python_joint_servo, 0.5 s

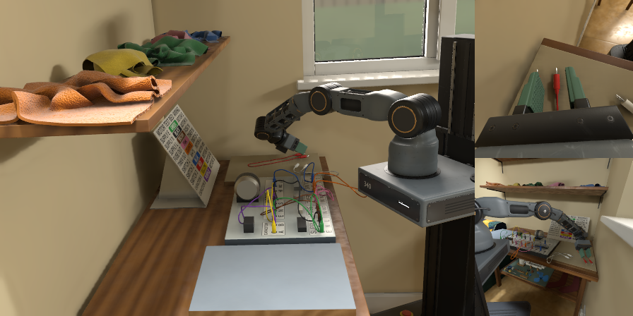R joints 69 81 41 -52 85 -55, 131 -587 65, -82 -5 -57, -7 100 0, 34. Torso joints 498. Base. Camera 1025 1191 676, -32 -90 -31, -93 35 -6
arm.servo_j([1.198, 1.407, 0.717, -0.904, 1.484, -0.954])
arm.gripper.move(0.034)
torso.move(0.498)
base.move(0.000, 0.000, 0.000)

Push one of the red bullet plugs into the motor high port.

arm.servo_j([1.203, 1.434, 0.708, -0.905, 1.459, -0.948])
arm.gripper.move(0.017)
